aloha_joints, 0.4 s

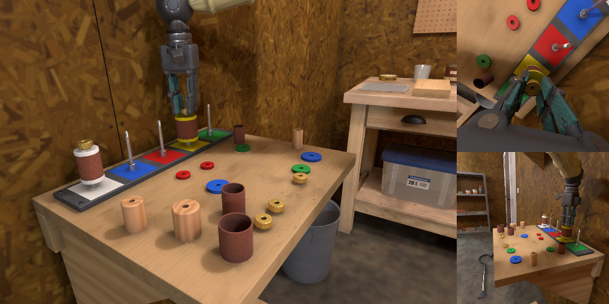R joints 119 45 46 69 -63 -78 -75, 887 -503 999, 0 0 -100, 100 -4 0, 25. Torso joints 602. Base. Camera 631 208 1165, 19 -91 -37, -98 -19 -4
[2.082, 0.792, 0.799, 1.201, -1.093, -1.354, -1.309, 0.22, 0.602, 0.000, 0.000, 0.000]

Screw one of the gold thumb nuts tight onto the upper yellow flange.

[2.117, 0.758, 0.707, 1.194, -1.024, -1.315, -0.494, 0.15, 0.603, 0.000, 0.000, 0.000]
